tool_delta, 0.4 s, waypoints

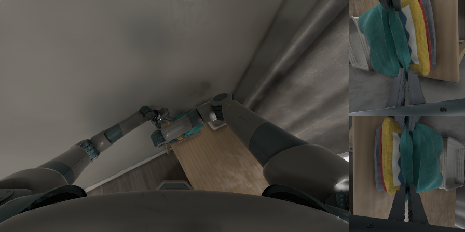R 49 732 357, 49 76 44, 75 -62 24, 7. L -18 732 482, 54 77 33, -70 63 -33, 7. Base. Head 0 54. Camera 1591, 0 82 58, 100 0 0

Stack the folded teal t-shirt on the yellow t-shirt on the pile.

R499500502500500500498 L500499502500500500498 B500500500
